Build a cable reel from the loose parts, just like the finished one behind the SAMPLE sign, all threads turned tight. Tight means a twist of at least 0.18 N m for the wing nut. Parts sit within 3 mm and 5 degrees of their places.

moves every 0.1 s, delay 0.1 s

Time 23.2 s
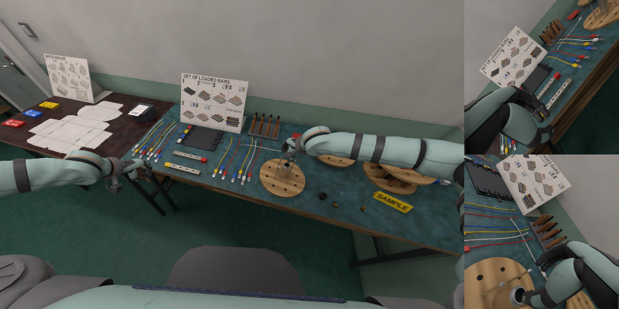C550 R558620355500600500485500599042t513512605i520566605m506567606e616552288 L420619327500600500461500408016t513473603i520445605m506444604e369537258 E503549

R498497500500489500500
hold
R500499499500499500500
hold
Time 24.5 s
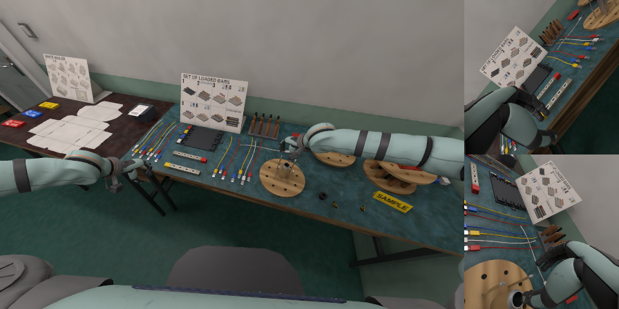C550 R557619356500600500471500596042t513512605i520566605m506567606e617550288 L420619327500600500461500408024t513479605i520442605m506442605e369537258 E503549

B525488466
B535484453
B543480442
B549476434
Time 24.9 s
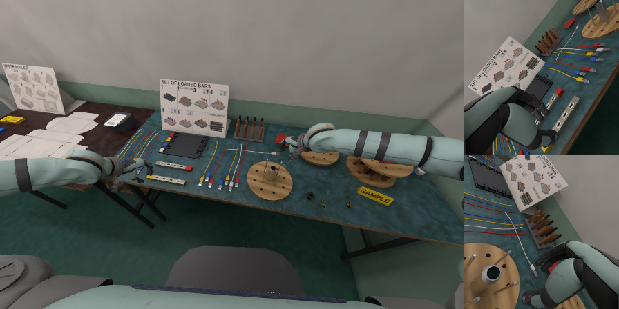C549 R558618357501600501471499596042t513512605i520566605m506567606e616550289 L421619328500600500461500408024t513479605i520442605m506442605e369537256 E503549

B552474429
B553474428
B551475430
B548476434
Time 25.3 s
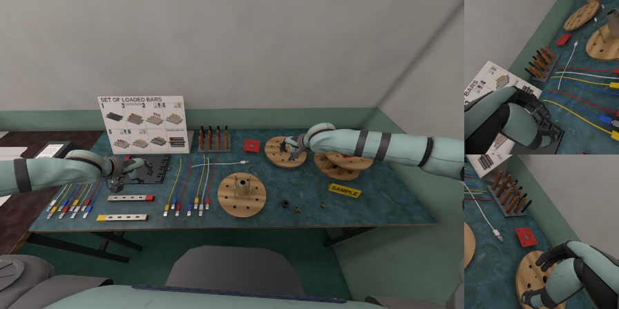C550 R557619355500600500471500596042t513512605i520566605m506567606e614550286 L421619327500600499461500408024t513479605i520442605m506442605e368537251 E503549

B542480442
R500497496500500500500 B534484453
R499497496 B525488465
B516493479
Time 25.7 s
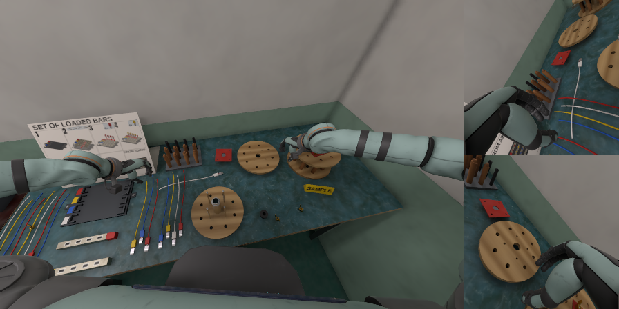C550 R557619354500600500471500596042t513512605i520566605m506567606e615550285 L420619326500600499461499408024t513479605i520442605m506442605e367536253 E503549

hold
hold
L497499504500496500500 B500500500
L499500515500491500500
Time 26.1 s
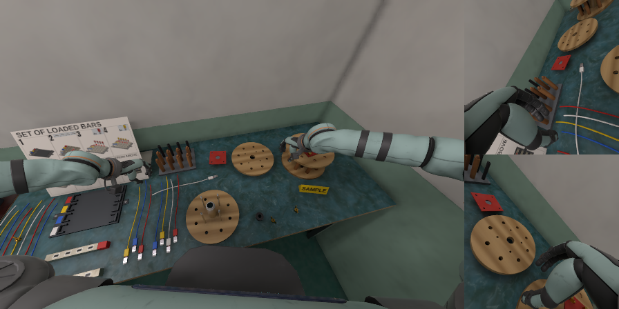C550 R557619355500600500471500596042t513512605i520566605m506567606e617550286 L420619327500600500462500407024t513479605i520442605m506442605e369536258 E503549

L500502533500484500500
L501502547500478500500
L500501554500473500500
L498501556501470500500
